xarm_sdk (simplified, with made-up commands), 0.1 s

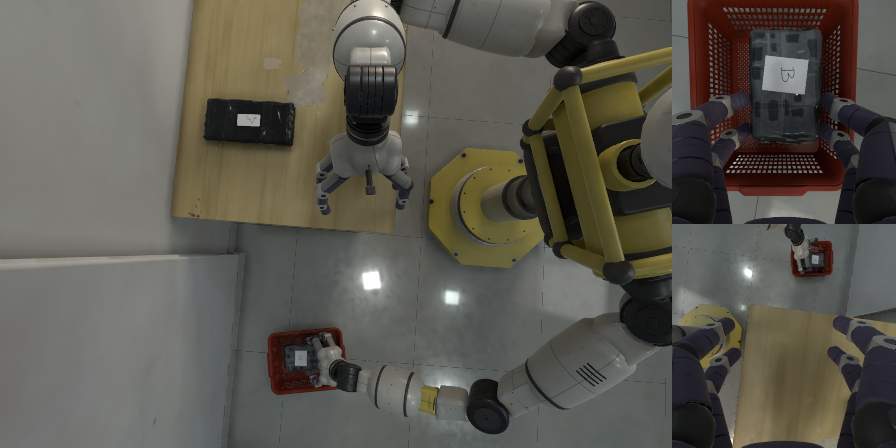R 666 -75 848, 6 40 -91, 99 -14 0, 163, tips 29 -94 235, 29 94 235, -29 94 235, -29 -94 235. L 937 494 87, 39 -5 -92, -13 -99 0, 117, tips 29 73 235, 29 -69 234, -29 -69 234, -29 73 234. Camera 769 45 1769, -2 -7 -100, -98 21 1
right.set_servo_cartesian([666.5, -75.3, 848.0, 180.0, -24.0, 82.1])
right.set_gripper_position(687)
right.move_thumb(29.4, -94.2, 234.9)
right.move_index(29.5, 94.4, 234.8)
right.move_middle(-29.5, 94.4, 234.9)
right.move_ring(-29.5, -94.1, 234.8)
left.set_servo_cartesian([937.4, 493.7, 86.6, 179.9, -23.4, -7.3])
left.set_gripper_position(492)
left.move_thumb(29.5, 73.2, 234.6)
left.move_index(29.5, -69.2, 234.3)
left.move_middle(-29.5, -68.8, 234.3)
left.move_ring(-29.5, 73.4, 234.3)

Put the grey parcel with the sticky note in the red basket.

right.set_servo_cartesian([665.9, -75.1, 847.9, 180.0, -24.0, 82.1])
right.set_gripper_position(689)
right.move_thumb(29.4, -94.9, 234.7)
right.move_index(29.5, 94.8, 234.8)
right.move_middle(-29.5, 94.3, 235.0)
right.move_ring(-29.5, -95.3, 234.7)
left.set_servo_cartesian([938.0, 496.8, 85.6, 180.0, -23.7, -7.3])
left.set_gripper_position(429)
left.move_thumb(29.5, 56.1, 233.3)
left.move_index(29.5, -40.2, 230.9)
left.move_middle(-29.5, -39.7, 230.9)
left.move_ring(-29.5, 41.6, 231.4)
